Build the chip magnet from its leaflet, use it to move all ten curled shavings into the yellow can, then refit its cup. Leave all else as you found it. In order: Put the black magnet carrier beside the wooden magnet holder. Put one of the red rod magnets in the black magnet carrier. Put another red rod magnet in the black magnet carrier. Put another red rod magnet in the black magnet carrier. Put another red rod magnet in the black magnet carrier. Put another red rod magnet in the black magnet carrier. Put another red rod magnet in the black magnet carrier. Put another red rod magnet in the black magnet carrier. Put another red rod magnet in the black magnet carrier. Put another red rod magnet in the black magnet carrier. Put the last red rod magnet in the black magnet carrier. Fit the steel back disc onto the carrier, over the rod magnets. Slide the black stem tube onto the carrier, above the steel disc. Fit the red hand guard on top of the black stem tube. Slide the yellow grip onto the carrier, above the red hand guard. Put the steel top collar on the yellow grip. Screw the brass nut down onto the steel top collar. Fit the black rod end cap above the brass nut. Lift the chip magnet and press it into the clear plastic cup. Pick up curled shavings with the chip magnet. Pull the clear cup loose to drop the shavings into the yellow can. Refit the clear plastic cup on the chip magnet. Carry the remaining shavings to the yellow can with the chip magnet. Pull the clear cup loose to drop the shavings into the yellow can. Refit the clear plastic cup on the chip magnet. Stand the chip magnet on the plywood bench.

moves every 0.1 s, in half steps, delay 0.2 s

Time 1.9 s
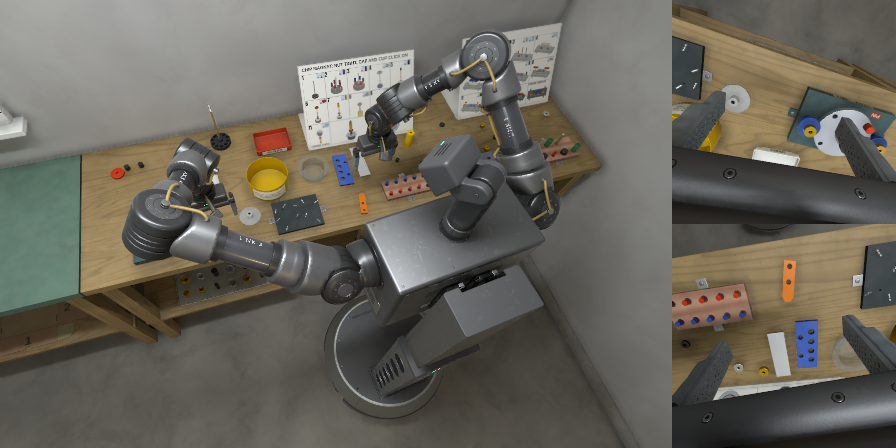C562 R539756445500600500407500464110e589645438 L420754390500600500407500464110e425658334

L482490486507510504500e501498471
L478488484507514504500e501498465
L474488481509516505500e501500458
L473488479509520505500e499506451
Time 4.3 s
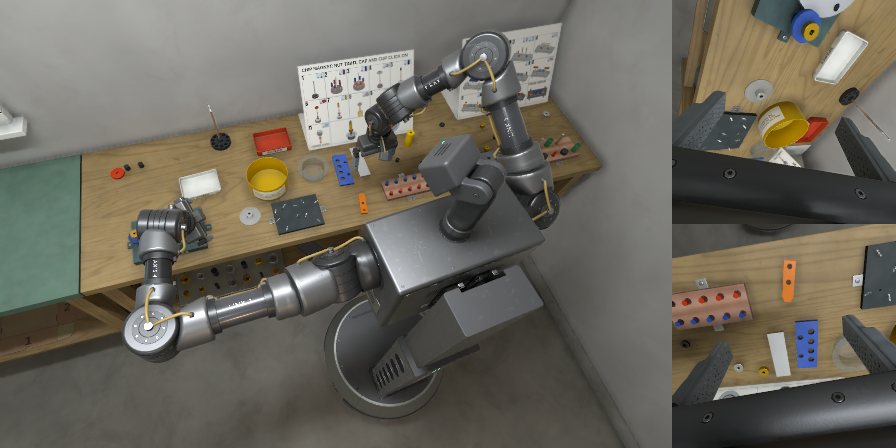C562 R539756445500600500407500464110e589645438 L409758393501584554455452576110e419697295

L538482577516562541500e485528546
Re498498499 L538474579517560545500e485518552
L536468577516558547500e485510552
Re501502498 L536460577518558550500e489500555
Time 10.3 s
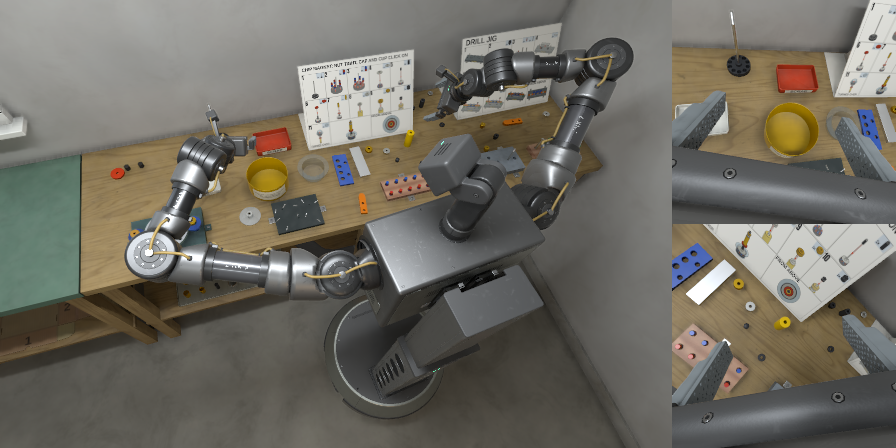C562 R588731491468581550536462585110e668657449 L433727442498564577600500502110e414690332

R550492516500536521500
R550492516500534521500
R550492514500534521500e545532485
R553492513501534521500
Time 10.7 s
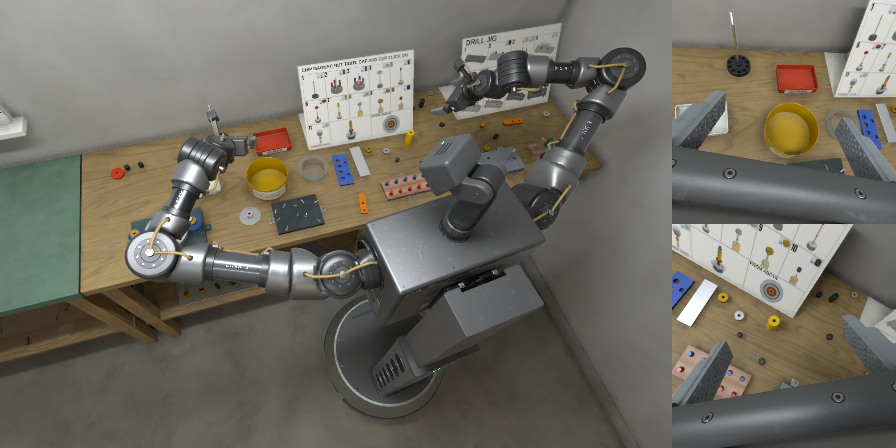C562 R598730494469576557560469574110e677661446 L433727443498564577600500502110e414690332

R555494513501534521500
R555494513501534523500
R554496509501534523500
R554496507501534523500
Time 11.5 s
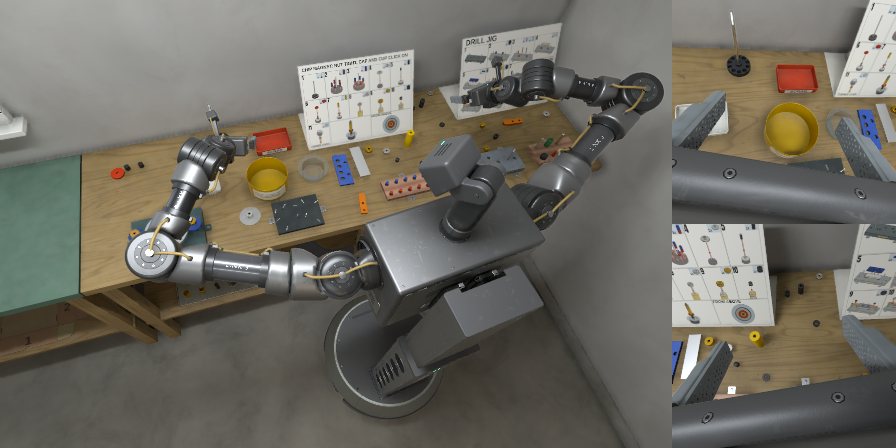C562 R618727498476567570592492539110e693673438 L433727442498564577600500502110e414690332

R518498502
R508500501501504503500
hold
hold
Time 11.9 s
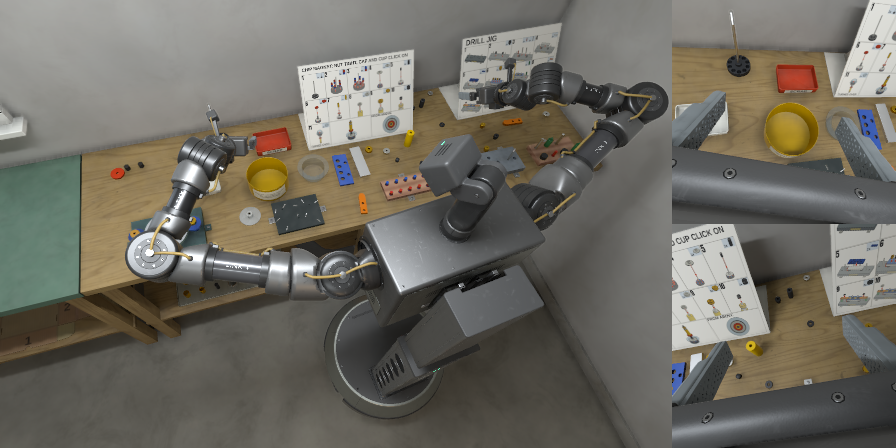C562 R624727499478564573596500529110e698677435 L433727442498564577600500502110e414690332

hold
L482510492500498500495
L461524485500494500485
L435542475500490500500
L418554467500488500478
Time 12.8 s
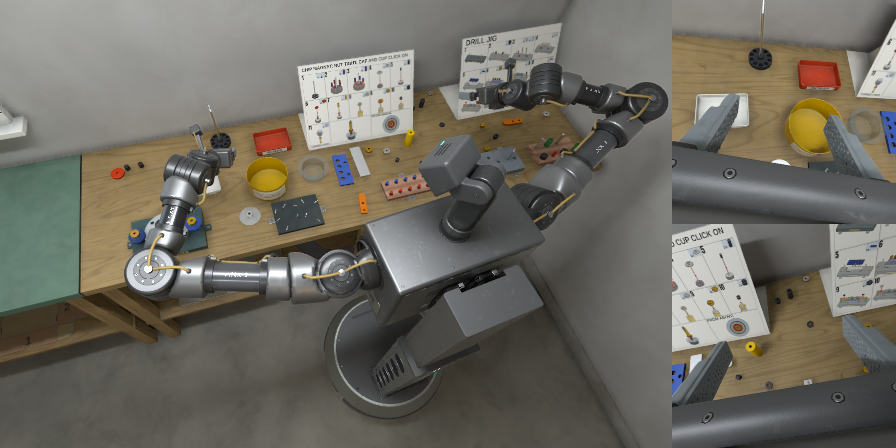C562 R624727499478564574596500528110e698677435 L418737437493564576600500510085e413697323

L409558462500488500500
L411556463500488500495
L424548469500488500500
L442536477500490500500
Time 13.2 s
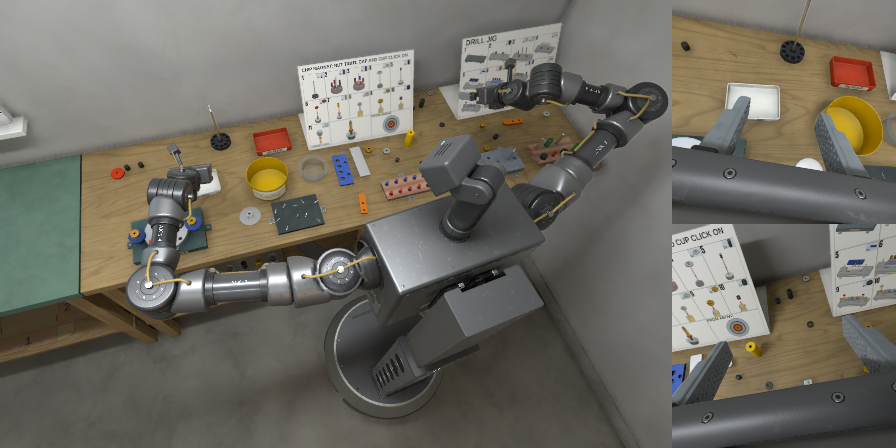C562 R624727499478564574596500528110e698677435 L401748430486564575598500518065e414702316

L466520487
hold
hold
hold
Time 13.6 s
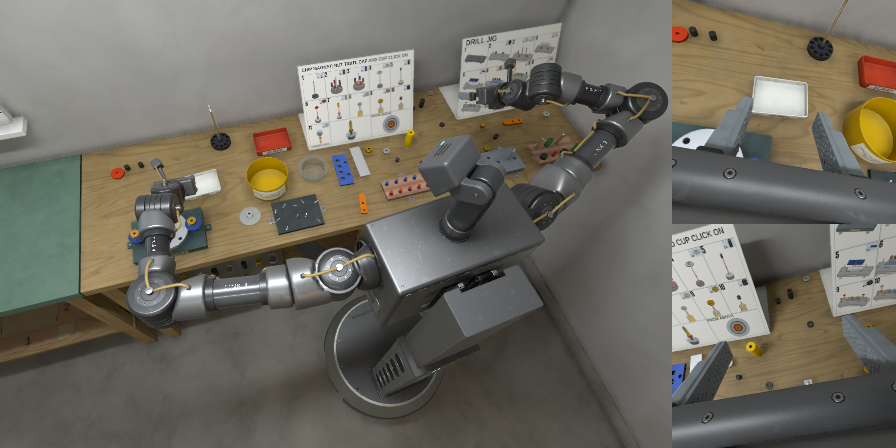C562 R624727499478564574596500528110e698677435 L388756425482565574597500524060e414704313

hold
B500500499
B500500492
B500500477
L503500503 B500500460
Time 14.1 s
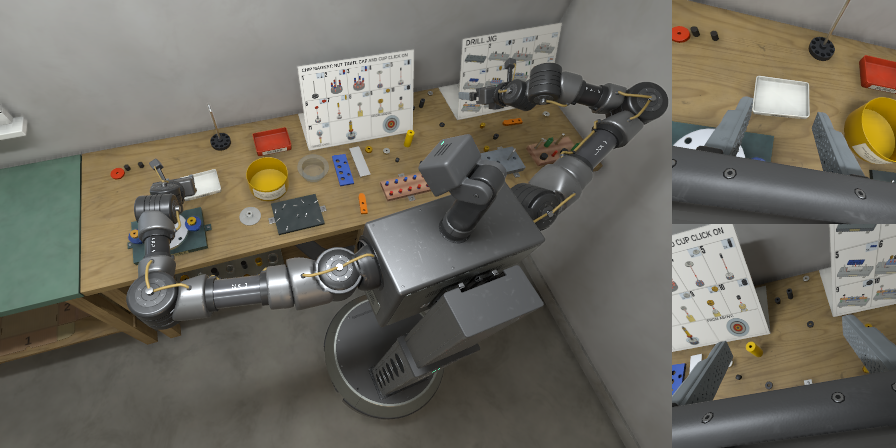C562 R624727499478564574596500528110e698677435 L388755425482565574597500524060e414704313

R506500500 B500500446
L504498506 B500500435
R504500499 L503498503 B500500428
R503500499 B500500427
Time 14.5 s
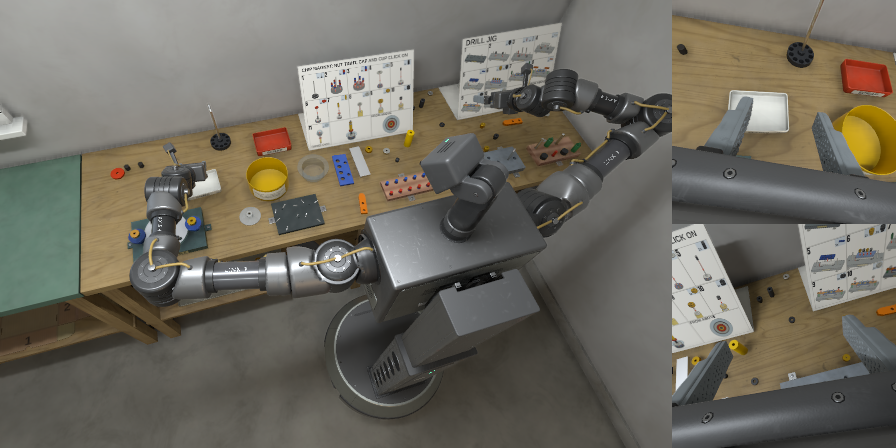C562 R640727493486564575598500519110e707677422 L398756443489564576599500514060e412704329

B500500429
B500500435
B500500445
B500500458
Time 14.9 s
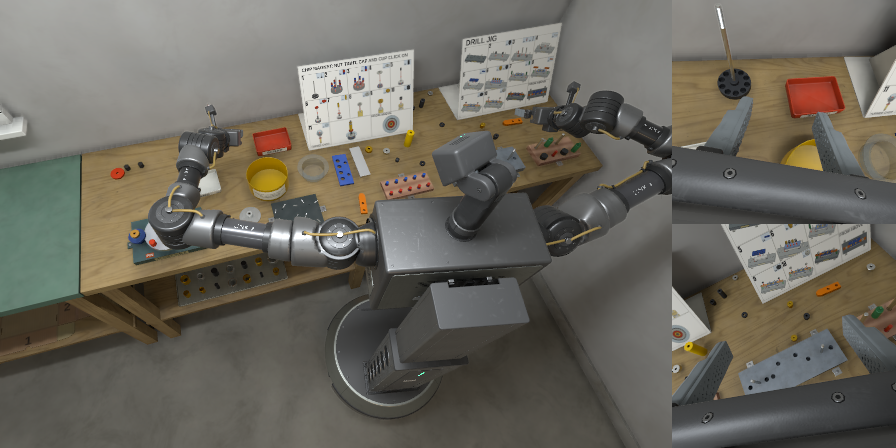C562 R672727476502564577600500498110e722677392 L425755478505565576600500493060e415704363

R497500501 B500500475
L497500497 B500500490
R493498502 L493502496
hold
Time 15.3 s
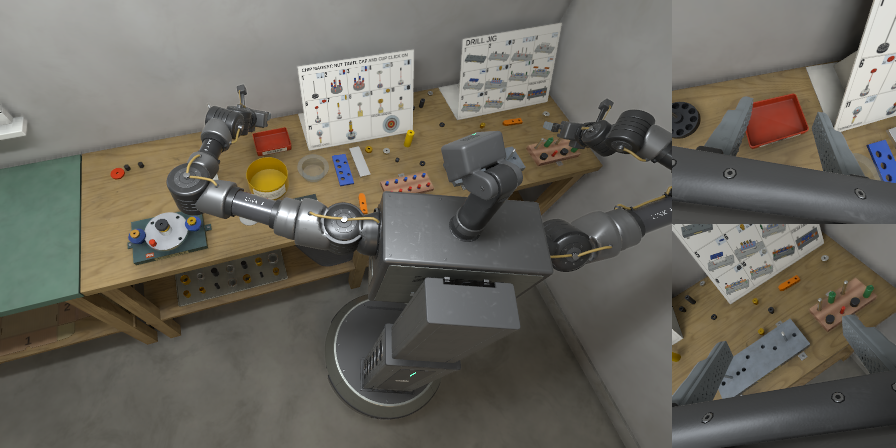C562 R689727463511564576599500485110e728677373 L444755496515565575598500481060e419704384

hold
hold
L483510501500498500500
L460524502500494500500
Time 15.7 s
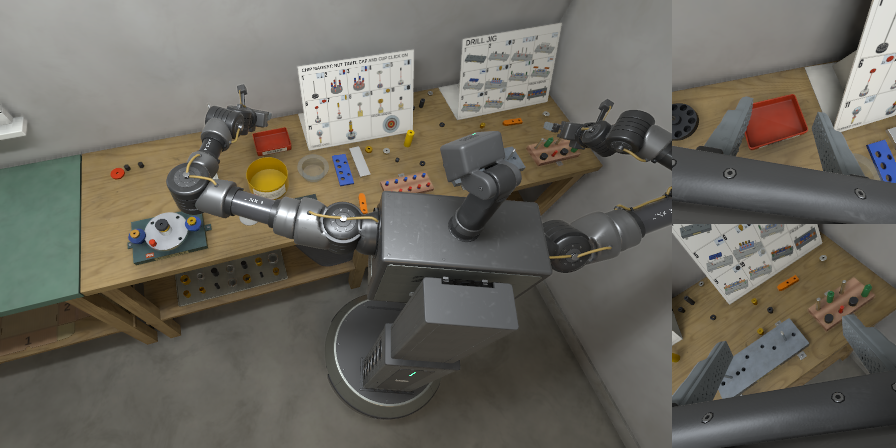C562 R688727463512564576599500485110e728677373 L443756496515564575598500481060e419704383

L429542505500490500500
L412552505500488500500
L401558506500488500500
L402558504500488500500
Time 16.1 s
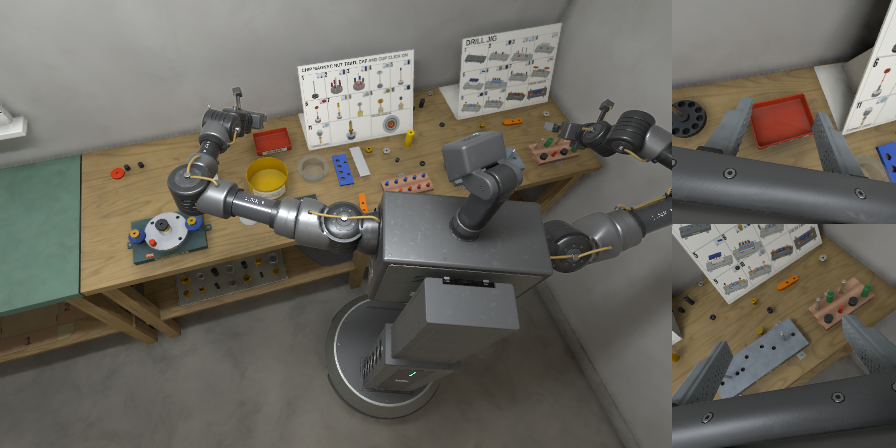C562 R688727463512564576599500485110e728677373 L437759496513565575599500484060e419705383

L404558505502488501500
L404558505501486503500
L403558507501486503500
L406556505500486500500
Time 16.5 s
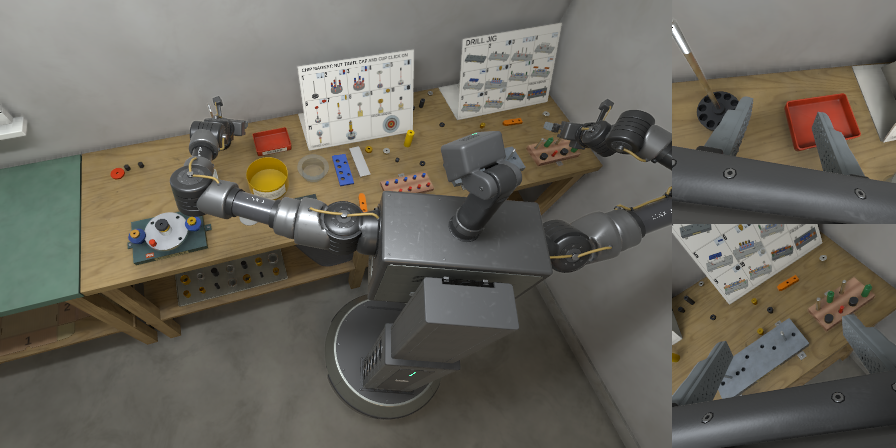C562 R688727463512564576599500485110e728677373 L418771497507565576600499492060e420708384

L419548503500488500500
L438536503
L466520502
L485508500500498500500
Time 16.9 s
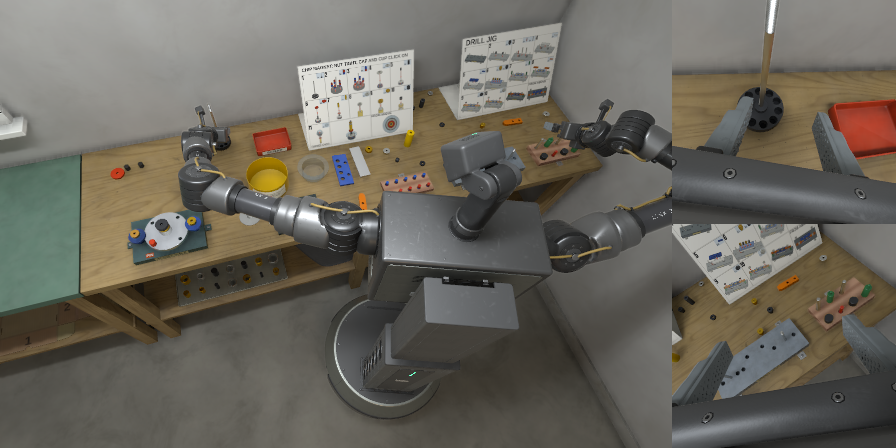C562 R688727463512564576599500485110e728677373 L401781498500564576600500500060e422712390

hold
hold
hold
hold
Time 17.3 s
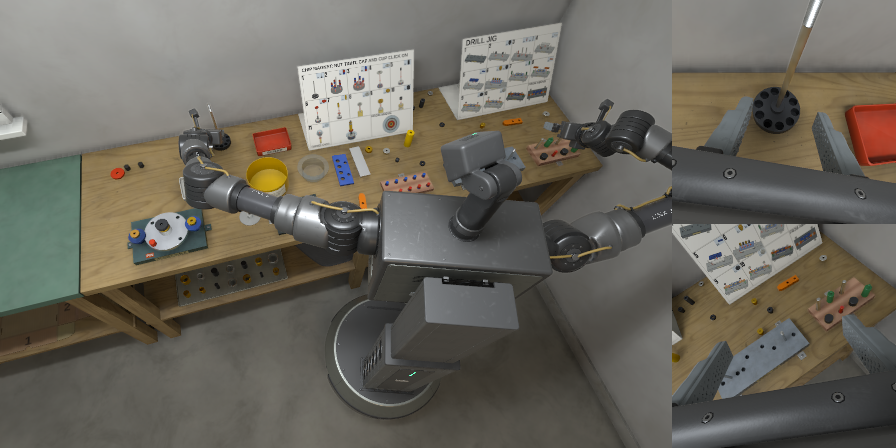C562 R688727463512564576599500485110e728677373 L396784499499564576600500502060e423714392

L500504521500500500488
L500506540500500500477
L500510552
L499508548499498502468
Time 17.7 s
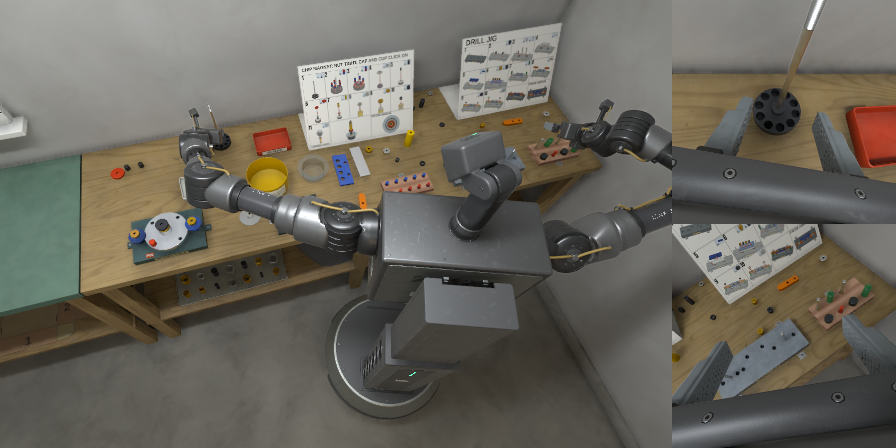C562 R688727462512564576599500485110e728677373 L396784500499564577600500502060e423714393

L500504538
L499500529500500500488
L499498523
L499500523
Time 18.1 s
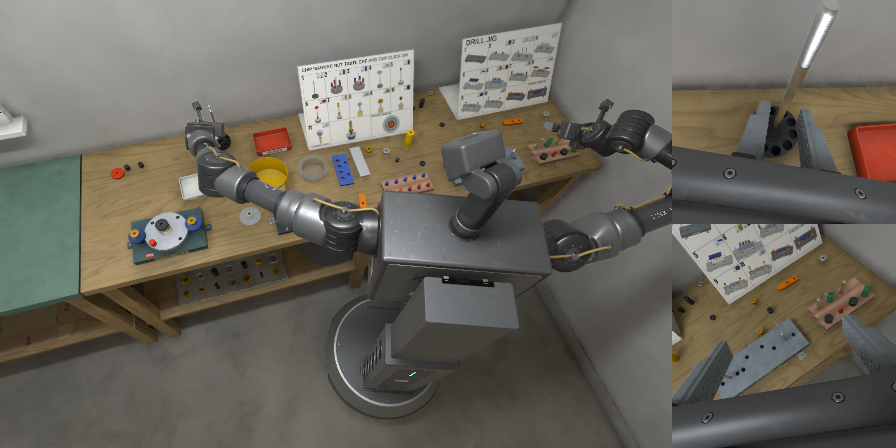C562 R688727463512564576599500485110e728677373 L396786509498565576600500502020e428717404

L501500517
hold
hold
L499498497502498501482
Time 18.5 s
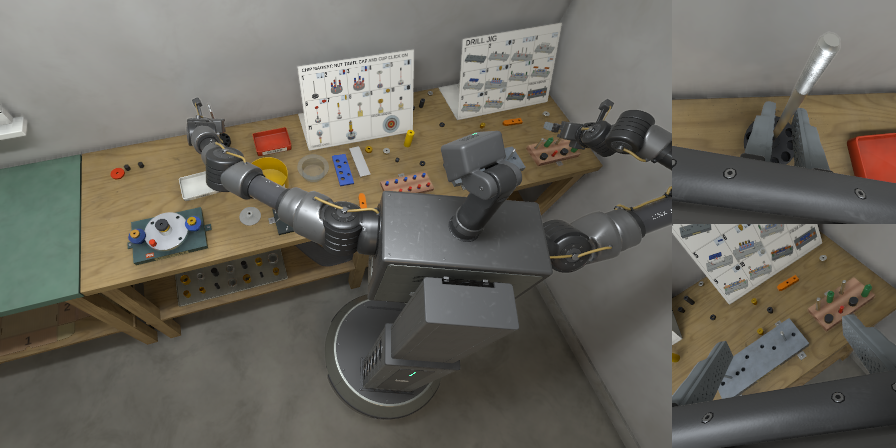C562 R688727463512564576599500485110e728677373 L396786513499565576600500502018e432719409

hold
L500500500500500500500
hold
hold
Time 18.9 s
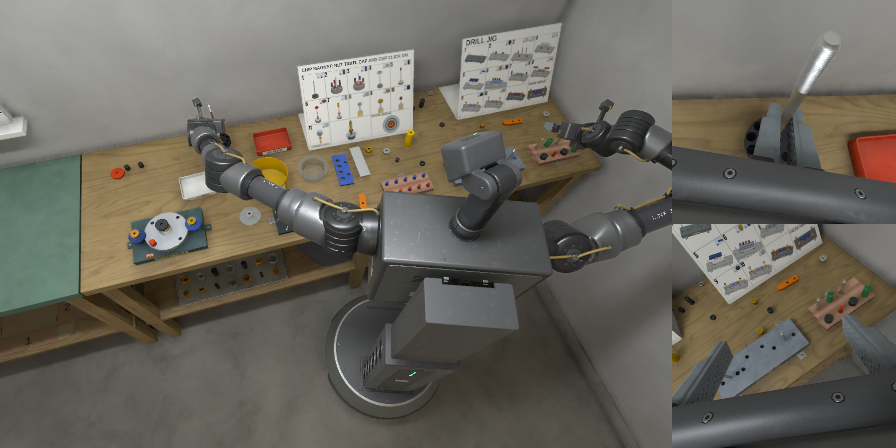C562 R688727463512564576599500485110e728677373 L396786513498564577600500502007e432719409

hold
hold
L500478500
L504454499
L524436497500504500500
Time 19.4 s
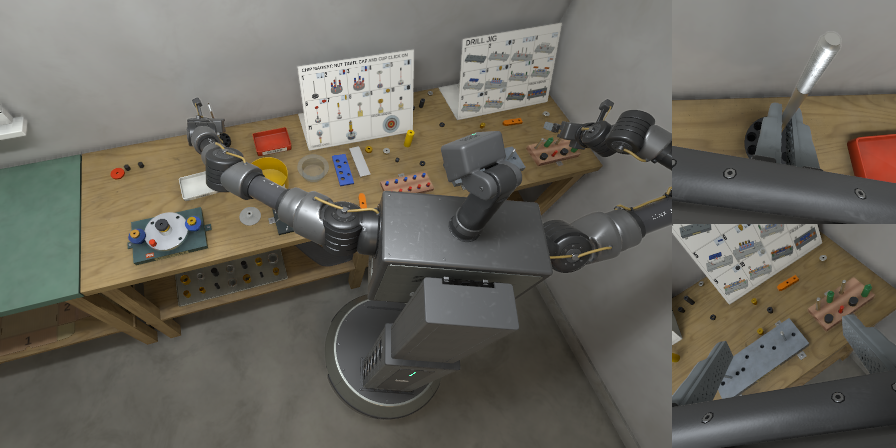C562 R688727463512564576599500485110e728677373 L396786513498564577600500502007e432719409

L552438489500510500500e470448461
L581446484500516500500
L600452482502520501500
L615458482502522501500
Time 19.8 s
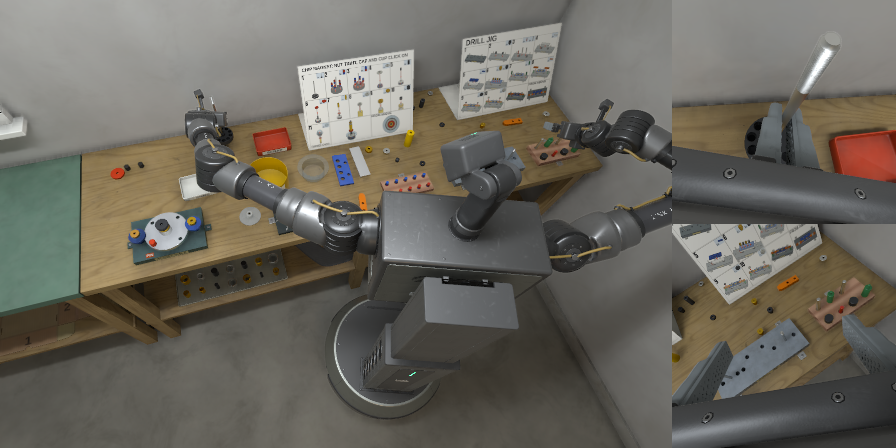C562 R688727463512564576599500485110e728677373 L402775512501565576600500498007e428712405

L619460482500522500500
L622466480500524500500
L622472480500524500500
L622484480501524498500
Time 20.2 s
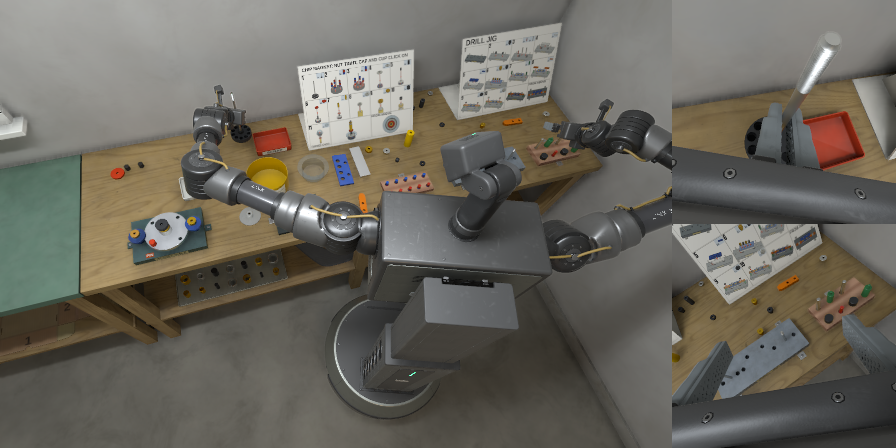C562 R688727463512564576599500485110e728677373 L423767508511564576599501485007e424706396

L622490480501522498500
Re500500500 L622496478501522498500e501494503
L624496479500522500500
L627498478500522500500
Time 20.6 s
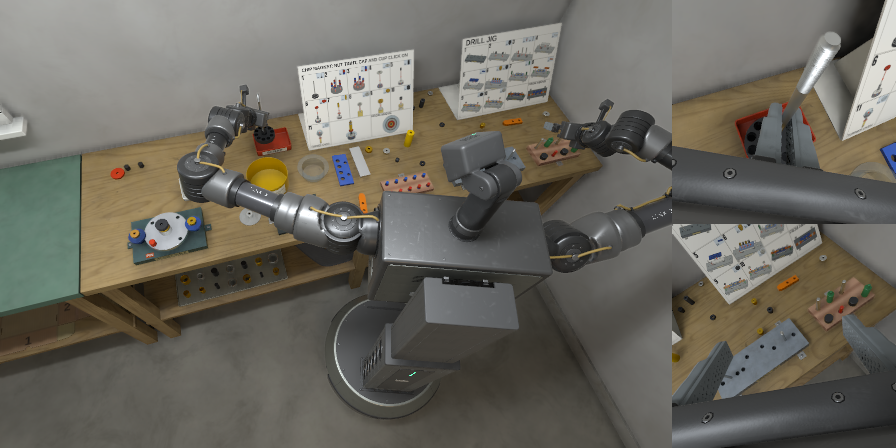C562 R688727463512564576599500485110e728677373 L446765505522564573596501470007e422705393

L625500477498522499500
L625500477498524499500
L624498479500524500500
L625498477500522500500e519494538
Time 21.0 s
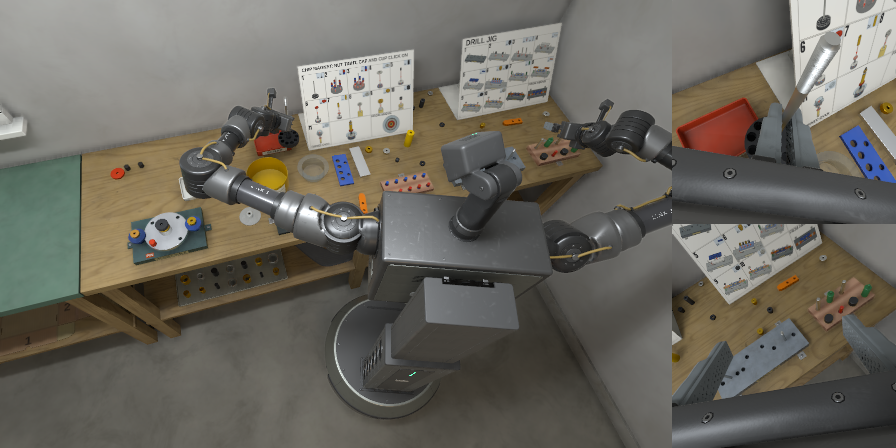C562 R688727463512564576599500485110e728677373 L470764500532565569590500457007e423704395

L625498477501522498500e524494543
L623498477501522498500e526494548
L621500476500522500500e530498552
L623498477500522500500e535496555
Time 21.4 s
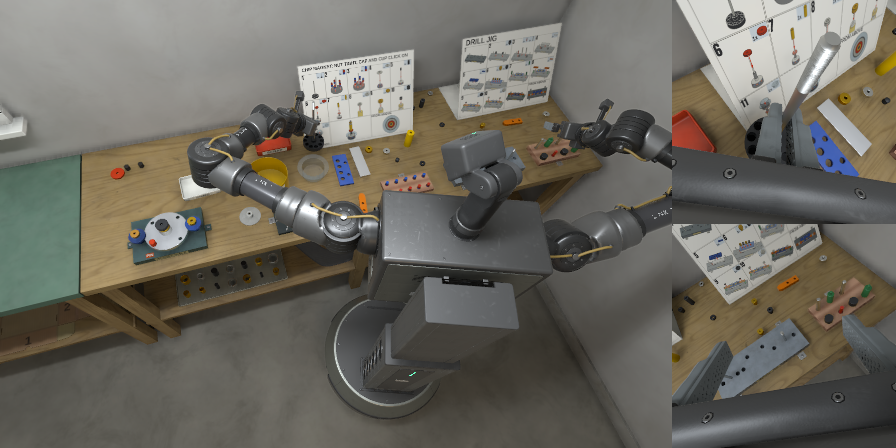C562 R688727463512564576599500485110e728676373 L494764496543564564583500444007e427704403

L622502478500522500500e541498562
L621508478500522500500e545504563
L621512478500522500500e551506565
L617520475500522500500e551512563
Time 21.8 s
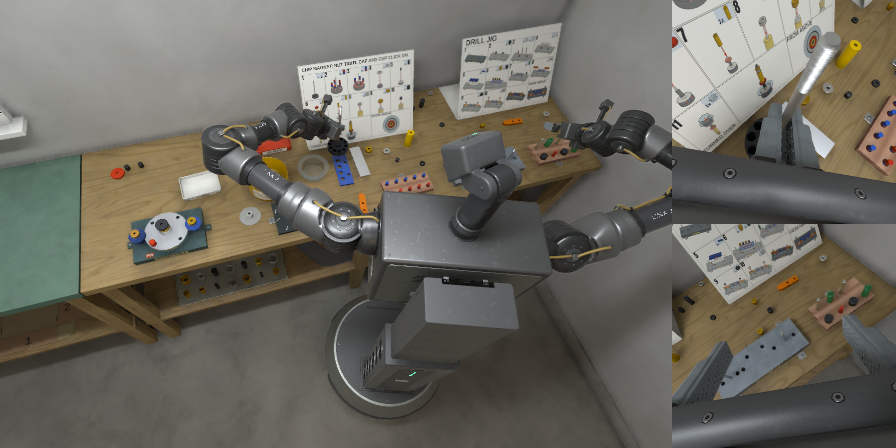C562 R688727463512564576599500485110e728677373 L517765492551565557574500433007e433703413

L615528476501522498500e556518560
Re500500500 L614534478501522498500e565522561
L612542477500522500500
L605540479500520500500
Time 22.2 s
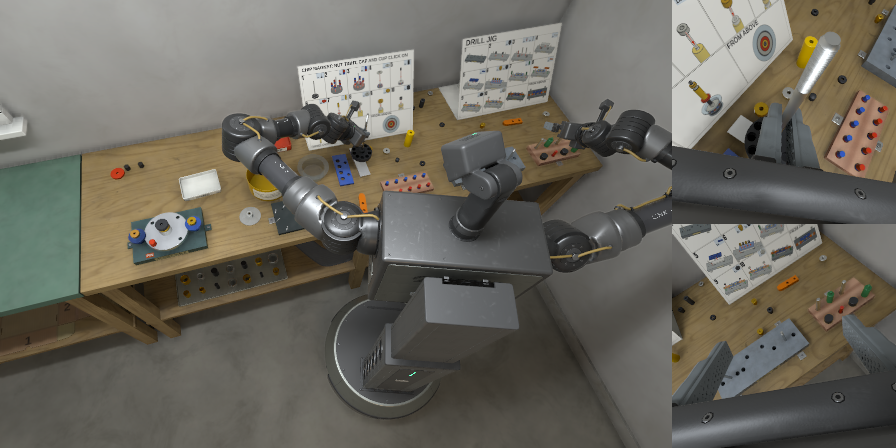C562 R688727463512564576599500485110e728677373 L540769488559564549563500423007e444705425

L590544481500518500500
L556542489
L523542493500506500500
L501536498
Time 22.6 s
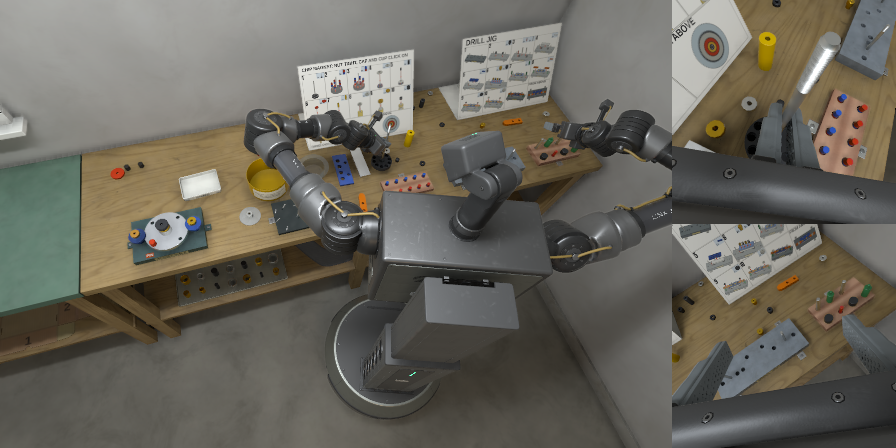C562 R688727463512564576599500485110e728677373 L559778484565564541553500415007e456711436

L498528499
L498518499
L501514498
hold
